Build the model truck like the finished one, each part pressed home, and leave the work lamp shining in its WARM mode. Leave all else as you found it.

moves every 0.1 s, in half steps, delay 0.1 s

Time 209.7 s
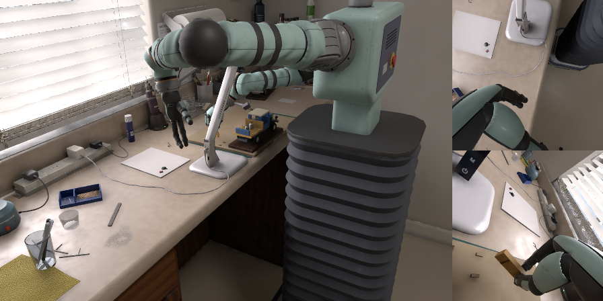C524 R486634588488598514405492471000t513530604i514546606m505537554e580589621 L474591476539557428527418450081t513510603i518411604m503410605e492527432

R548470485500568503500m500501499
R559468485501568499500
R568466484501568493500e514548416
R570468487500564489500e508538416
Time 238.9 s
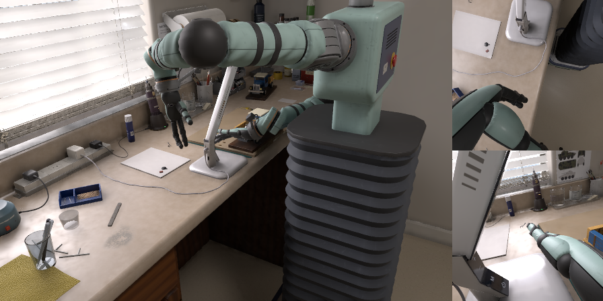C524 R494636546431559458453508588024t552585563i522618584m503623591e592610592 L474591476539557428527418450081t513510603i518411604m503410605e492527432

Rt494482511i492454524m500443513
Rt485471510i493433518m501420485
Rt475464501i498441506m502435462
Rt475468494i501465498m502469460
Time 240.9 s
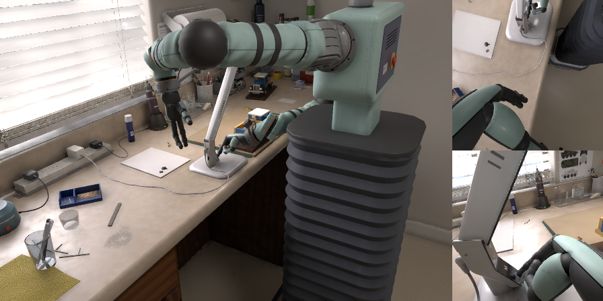C524 R492639541430559459454507589000t518537567i514540605m505536563e591611585 L474591476539557428527418450081t513510603i518411604m503410605e492528432

hold
hold
R499484499
R494472494
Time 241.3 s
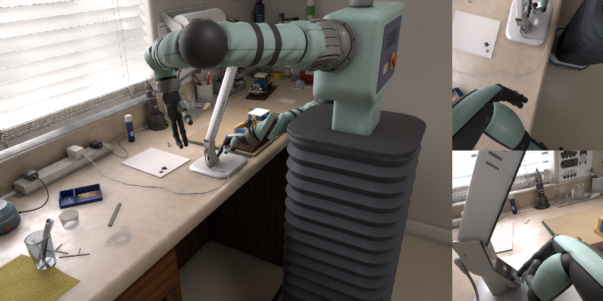C524 R492638541430559459454507589000t518537567i514540605m505536563e591611584 L474591476539557428527418450081t513510603i518411604m503410605e492527432

R494476492
R493486490
R493496490
R496502490
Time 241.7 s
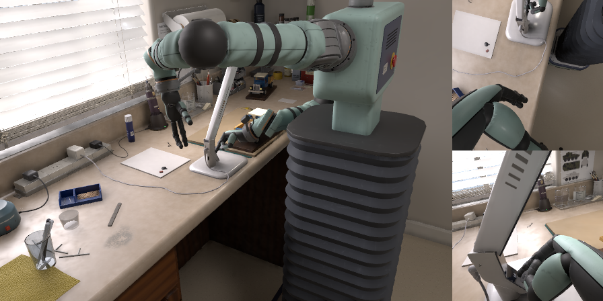C524 R490635539430559459454507589000t518537567i514540605m505536563e589611582 L474591476539557428527418450081t513510603i518411604m503410605e492527432

hold
hold
R503496503
R507492507e502498513
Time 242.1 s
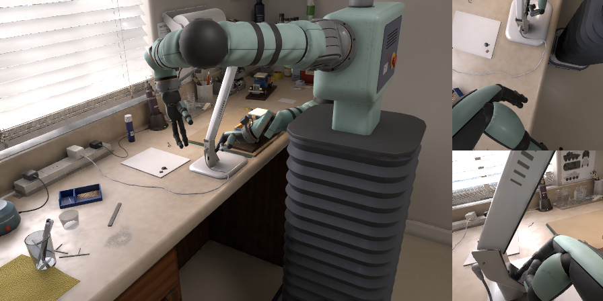C524 R490635539430559459454507589000t518537567i514540605m505536563e589611582 L474591476539557428527418450081t513510603i518411604m503410605e492528432

R503496503
R499502496
R498502493
hold
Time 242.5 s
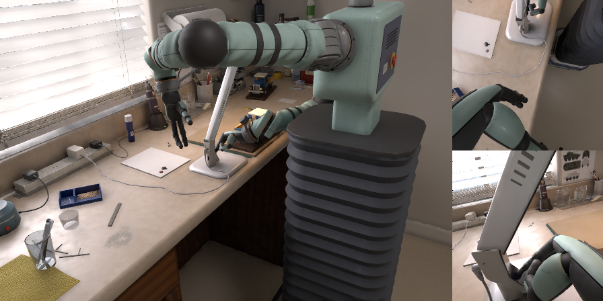C524 R489635539430559459454507589000t518537567i514540605m505536563e588610582 L474591476539557428527418450081t513510603i518411604m503410605e492527432

R503496503
R506494508
R503496503
R500500494
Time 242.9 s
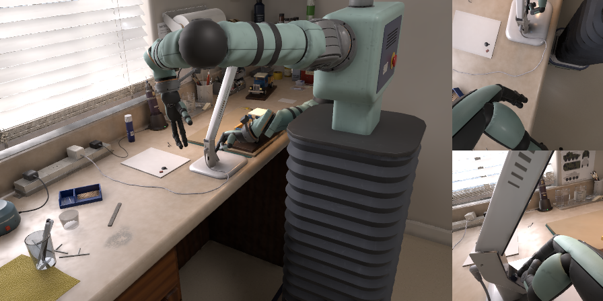C524 R490635539430559459454507589000t518537567i514540605m505536563e589610583 L474591476539557428527418450081t513510603i518411604m503410605e492527432

R500502494
hold
R503496503
R507492507
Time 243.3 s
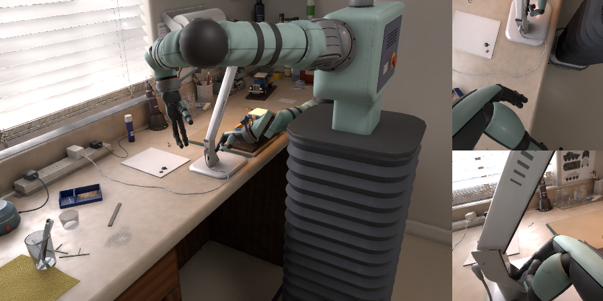C524 R489635539430559459454507589000t518537567i514540605m505536563e588610582 L475591477539557428527418450081t513510603i518411604m503410605e492527432

R507492507
hold
hold
hold
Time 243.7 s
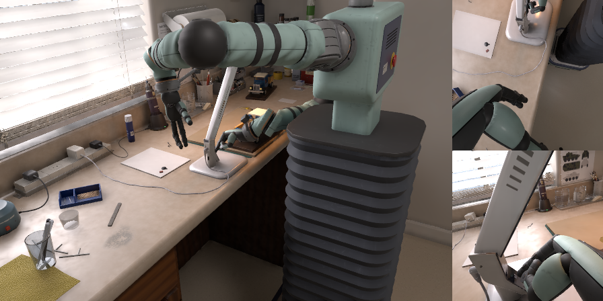C524 R490634540430559459454507589000t518537567i514540605m505536563e589611583 L474591476539557428527418450081t513510603i518411604m503410605e492527432

hold
hold
R510490513
R519478529500498500500e515502531
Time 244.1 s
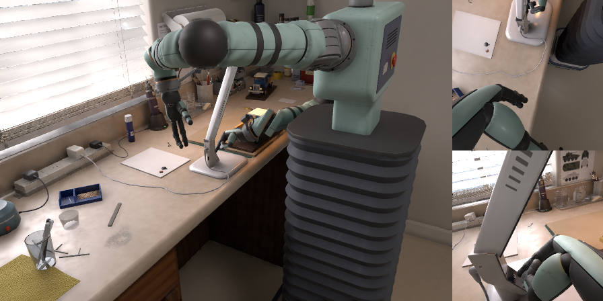C524 R490634540430559459454507589000t518537567i514540605m505536563e589611583 L474591476539557428527418450081t513510603i518411604m503410605e492527432

R529458545497490494500e519498555
R539442554493482487500e524494570
R547440564494476483500e527486581
R552444570495474482500e529478591
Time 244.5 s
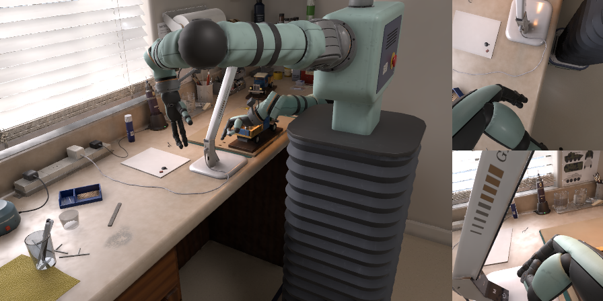C524 R497625550439562451447513584000t518537567i514540605m505536563e594610594 L474591476539557428527418450081t513510603i518411604m503410605e492527432

R559450571497472483500e532466600
R562458571498470484500e535454605
R564464572501470484500e540442605
R568470574503468486500e549428602
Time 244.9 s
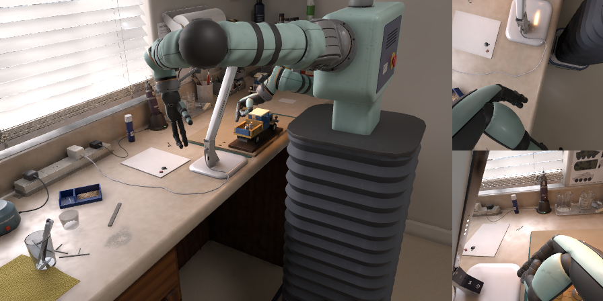C524 R511615565459568439432522570000t518537567i514540605m505536563e602603615 L474591476539557428527418450081t513510603i518411604m503410605e492527432

R571476574504466487500
R572482572504466490500
R574486571504466493500
R575488572507466496500
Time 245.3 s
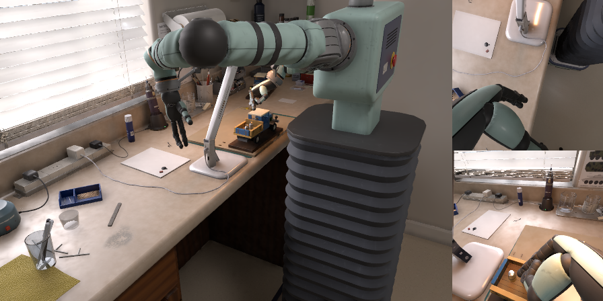C524 R529611583483573434417526550000t518537567i514540605m505536563e619581640 L474591476539557428527418450081t513510603i518411604m503410605e492527432

R576492571507464498500
R576496568507462501500
R576498568506462506500
R578500569504462510500e569416503
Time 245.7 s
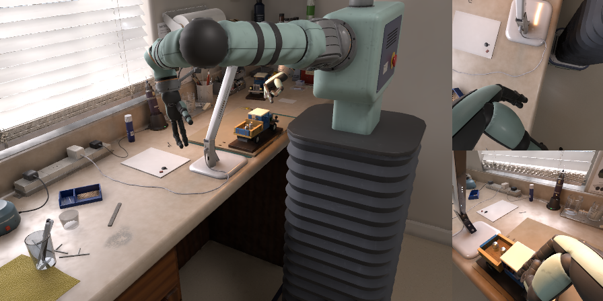C524 R544610596499576435407523529000t518537567i514540605m505536563e632565646 L475591476539557428527418450081t513510603i518411604m503410605e492527432

R579500568503460514500e563434492
R579500565502458516500e556458485
R576500562499458518500
R570502557493460521500
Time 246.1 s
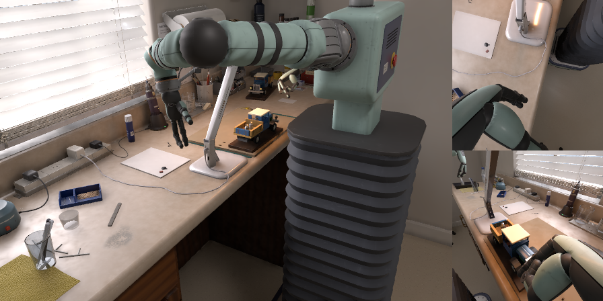C524 R563611613510578439401510496000t518537567i514540605m505536563e650549644 L475591477539557428527418450081t513510603i518411604m503410605e492527432

R552506541493468519500
R533512523495478511500
R517510511497488506500
hold
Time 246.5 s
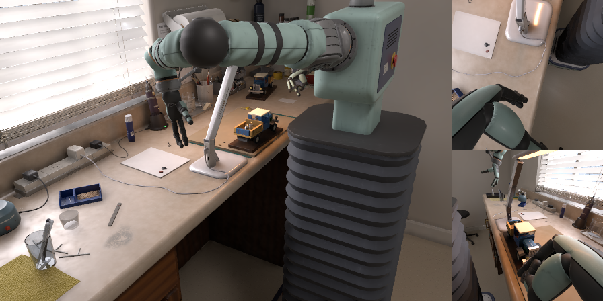C524 R571613619513577437402499478000t518537567i514540605m505536563e654553641 L475591477539557428527418450081t513510603i518411604m503410605e492527432

hold
hold
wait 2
Rt500500502i500503501
Rt499498514i499515503m499501509
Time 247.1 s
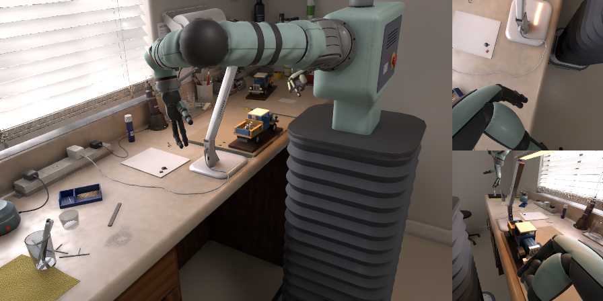C524 R571613619513577438402499478000t518537567i514540605m505536563e654553641 L475591477539557428527418450081t513510603i518411604m503410605e492527432

Rt497484532i500532503m499512529
Rt496461534i501538501m498531540
Rt497457522i502535498m499549532
Rt498468506i502524496m499537515
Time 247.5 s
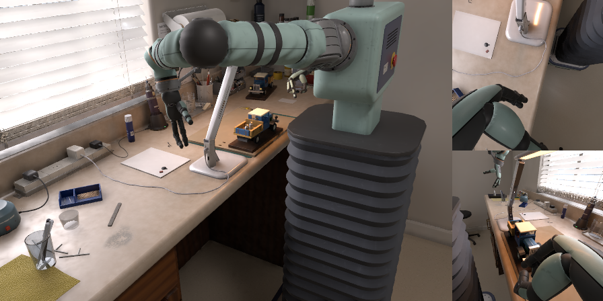C524 R571613619513577438402499478020t515524598i514565608m504546591e654553641 L475591477539557428527418450081t513510603i518411604m503410605e492527432

Rt499483498i503512497m500524501
Rm500511498
Rm500507499
hold
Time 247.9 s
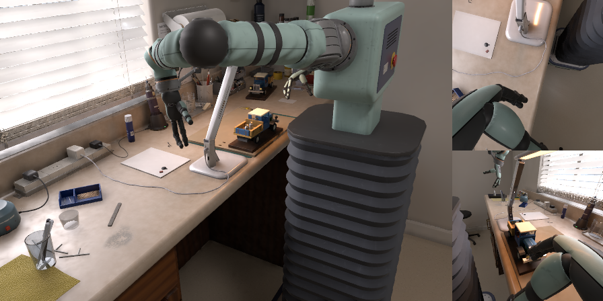C524 R571613619513577438402499478081t513490603i518589604m503588605e654553641 L475591477539557428527418450081t513510603i518411604m503410605e492527432

hold
hold
hold
hold
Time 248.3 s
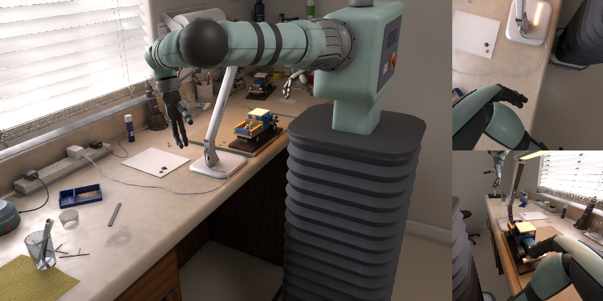C524 R571613619513577438402499478081t513489603i518589604m503590605e654553641 L475591477539557428527418450081t513510603i518411604m503410605e492527432

hold
hold
hold
hold
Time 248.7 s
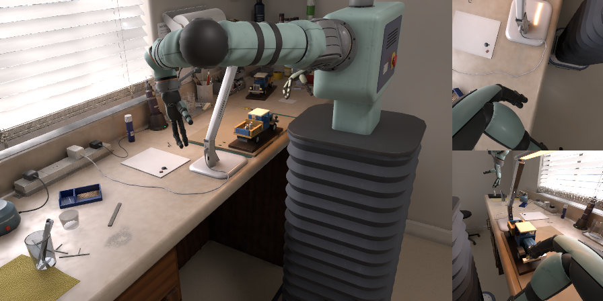C524 R571613619513577438402499478081t513489603i518589604m503590605e654553641 L475591477539557428527418450081t513510603i518411604m503410605e492527432

done
